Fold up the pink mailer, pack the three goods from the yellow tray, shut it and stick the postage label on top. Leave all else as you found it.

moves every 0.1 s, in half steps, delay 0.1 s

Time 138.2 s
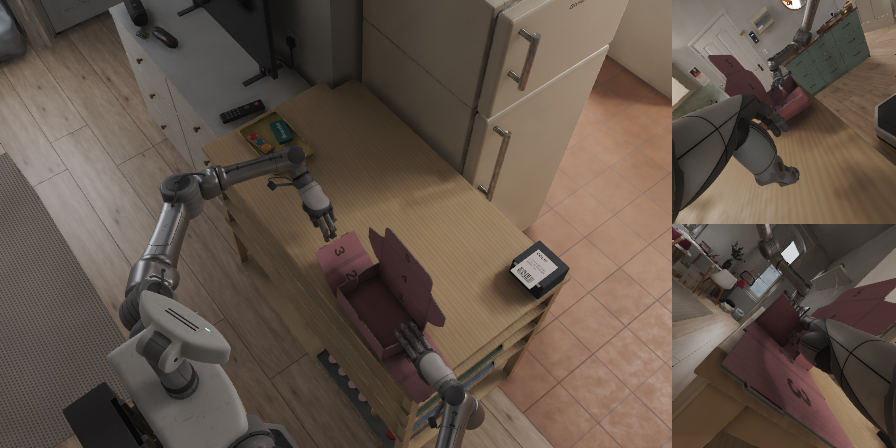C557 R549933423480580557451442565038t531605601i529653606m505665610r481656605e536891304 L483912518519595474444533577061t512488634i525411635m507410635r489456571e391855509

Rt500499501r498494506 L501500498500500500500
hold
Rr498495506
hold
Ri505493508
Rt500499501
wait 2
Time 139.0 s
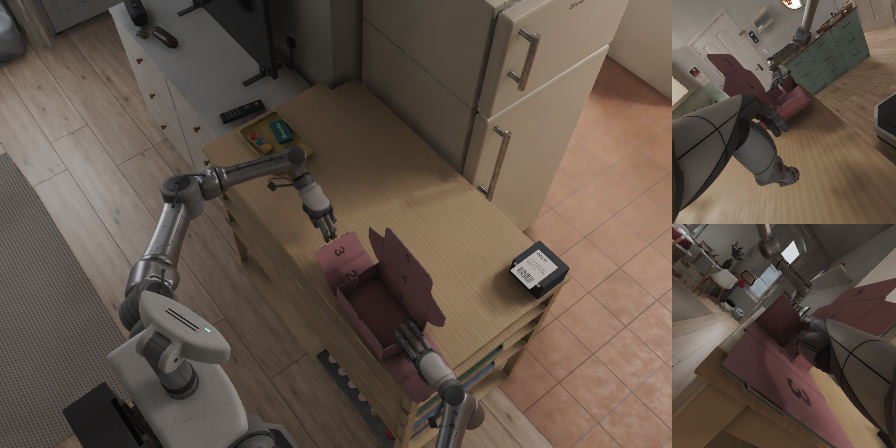C557 R549932423480580557451442565039t530604601i529655604m505665610r481657605e536891304 L483913518519595474444532577061t512488634i525411635m507410635r489456571e391855509

L510502491497504497500
Rt500501500 L517504480493508496500
L523500470491506495500e525510496
Ri506492509 L526490462490504492500e520508498
Rt500501499 L527476457486502491500e511508498
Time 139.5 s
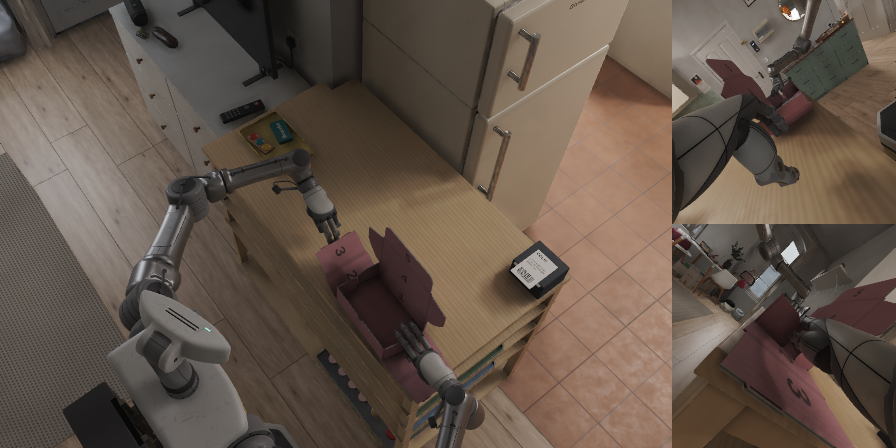C557 R549932423480580557451442565040t530604602i529655605m505665610r481656605e536891304 L487912513521592468449538577061t512488634i525411635m507410635r489456571e394857508

Ri506492509 L531464451483502488500e508512496
Ri505489512 L534462448481500487500e508512496
Ri505488512 L538468443481500487500
Rr497495505 L538476443482500490500
Ri505488511 L534484450486500491500m499500501
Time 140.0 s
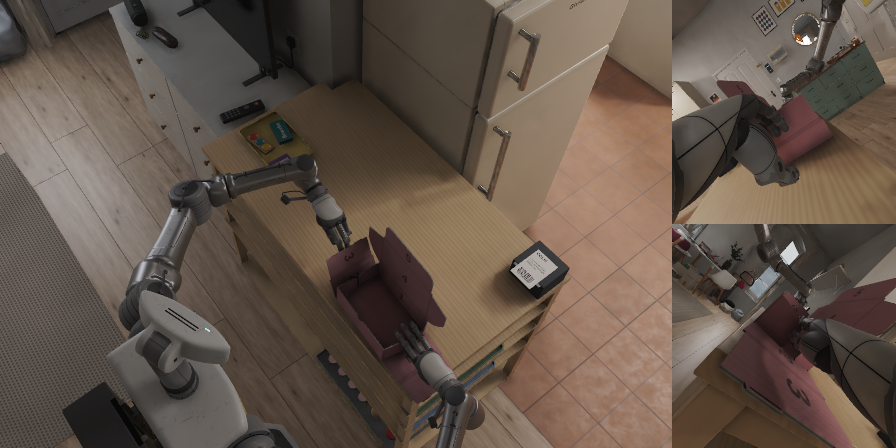C557 R549932423480580557452441565039t531605601i529655605m505665610r481656606e536891304 L497904499530583454455555570061t512488634i525411635m507411635r489456571e396859508

Ri505491508r497496505 L519492470m499499501
L506498489
Ri506493507 L500500500498500499500
Rr498493508
Ri506494506
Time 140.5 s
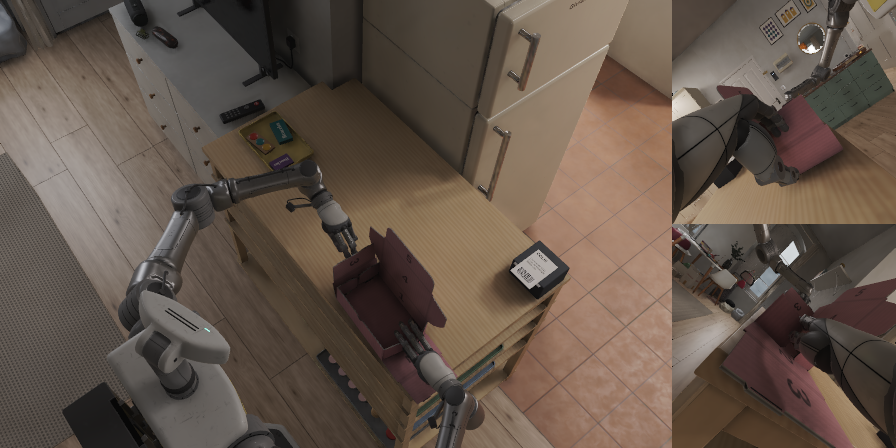C557 R549932423480580557451442565038t530605601i529653606m505665610r481659603e536891304 L500902493532580449456560567061t512488634i525411635m506411636r489456571e397862506

L502500494
Rr498493508 L515500475495500496500m501499499
Ri506494506r497494507 L527500457491500495500e515516493
L534504448e520514492
Rr497494507 L535508446e520512492
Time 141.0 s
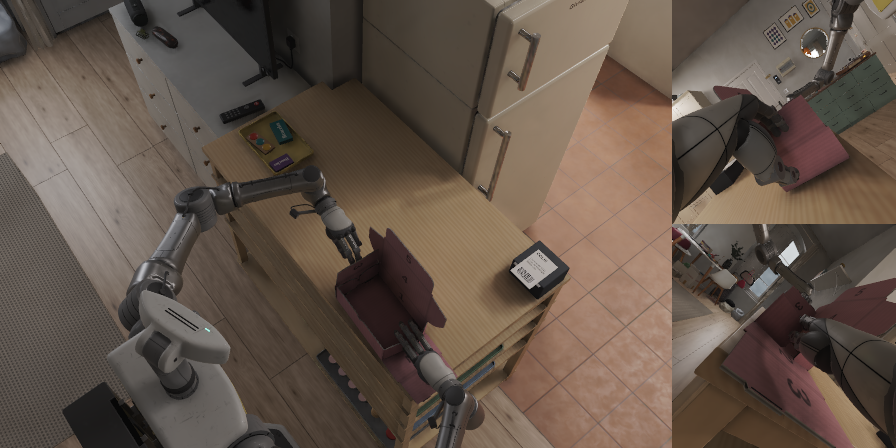C557 R549932423480580557451442565038t530605601i529653606m505665610r481659603e536891304 L504902487534577446458564564061t512488634i525411635m507410635r489456571e399864506

Ri506495506r497494507 L531518453504500501500e519508494
Ri506494507r497493507 L526524460511500506500i500497500
Ri506494507 L521528469518500510500
Rt500499501i506493507r497492508 L514530477521498513500m500499501
Ri506493507r497493507 L507526485524498517500
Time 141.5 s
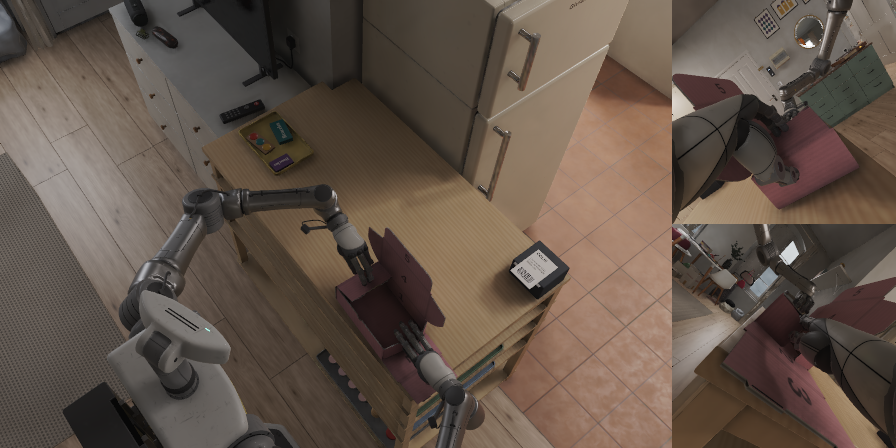C557 R549933423480580557451442565040t530605601i529657602m505665610r481656605e536891304 L511908476530583453455555570061t512488634i525410635m507410634r489456571e404865505

Ri505493508r497492508 L503522491526500517500m499500501
Ri505491509r497494507 L503514497518500510500
Rt500500499
Ri505491510r498495506 Li500501500
Rt500501499i505492509
